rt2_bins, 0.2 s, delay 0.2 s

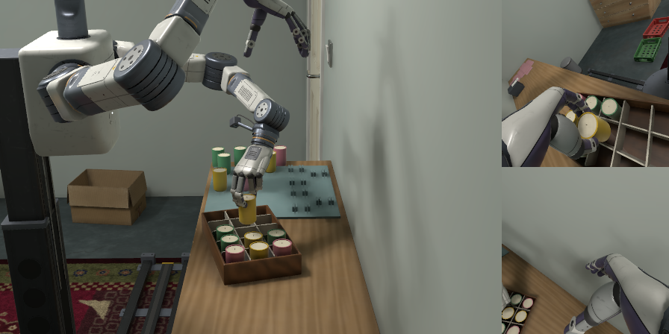R 519 -248 549, 0 0 -100, 100 0 0, 96, tips 15 -12 123, 21 106 124, 4 106 125, -13 107 122, -28 104 102. L 458 -93 148, 0 1 -100, 57 82 0, 39, tips 14 -18 125, 24 -72 125, 6 -72 125, -10 -42 56, -22 -42 51. Base. Camera 393 -1598 786, 5 94 -34, 100 -6 -2

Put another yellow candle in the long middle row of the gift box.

0 128 128 128 128 128 128 0 128 128 128 128 128 128 128 128 128 128 128 128 128 128 128 128 128 128 128 128 128 190 129 128 128 128 128 128 129 128 129 128 127 127 128 128 128 128 128 128
